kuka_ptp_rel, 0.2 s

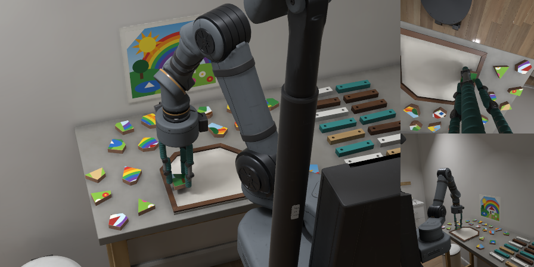R joints -48 20 20 129 -9 35 141, 411 249 830, 0 0 -100, -85 53 0, 41. Torso joints 675. Base. Camera -728 488 1947, 74 -19 -64, -27 -96 -2

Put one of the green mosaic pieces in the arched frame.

PTP_REL {A1 -0.29, A2 0.26, A3 0.49, A4 0.19, A5 0.47, A6 -1.39, A7 0.86}
GRIP(32.3)
